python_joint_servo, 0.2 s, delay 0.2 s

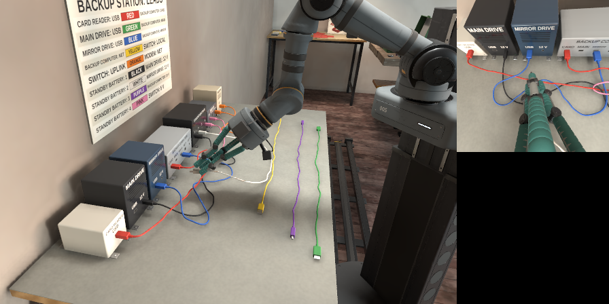R joints -37 71 55 121 -1 -51 -15, 646 -151 99, 70 -25 -67, 2 -93 37, 13. Torso joints 832. Base. Camera 900 618 552, -35 -82 -45, -92 39 1
arm.servo_j([-0.650, 1.241, 0.958, 2.113, -0.023, -0.898, -0.263])
arm.gripper.move(0.013)
torso.move(0.832)
base.move(0.000, 0.000, 0.000)

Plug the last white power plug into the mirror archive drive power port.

arm.servo_j([-0.640, 1.148, 1.014, 1.921, 0.299, -0.736, -0.364])
arm.gripper.move(0.000)
